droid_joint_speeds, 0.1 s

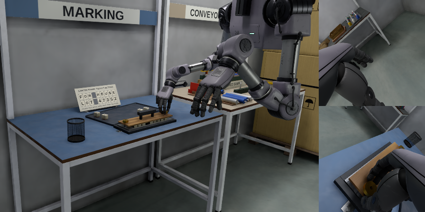R joints -30 42 115 58 -49 -40, 306 -356 53, 0 -1 -100, 69 72 -1, 33, tips 15 23 124, 23 71 125, 5 71 125, -11 40 66, -27 38 59. L joints -4 7 139 -9 -101 23, 380 330 260, 1 0 -100, -91 -42 -1, 96, tips 15 12 123, 26 -105 124, 5 -106 125, -16 -106 122, -40 -102 103. Torso joints 509. Base. Camera 773 1148 501, -26 -93 -26, -96 26 5

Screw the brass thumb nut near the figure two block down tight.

[0.74, -0.16, -0.49, 0.69, -1.56, -1.97, 0.66, 0.000, 0.000, 0.000, 0.000, 0.000, 0.000, 0.000, 0.000, 0.000, 0.000, 0.000, 0.000, 0.000, 0.000, 0.000, -0.01, 0.02, 0.01, 0.02, 0.00, 0.02, 0.00, 0.000, 0.000, 0.000, 0.000, 0.000, 0.000, 0.000, 0.000, 0.000, 0.000, 0.000, 0.000, 0.000, 0.000, 0.000, 0.000, 0.000, 0.000, 0.00]
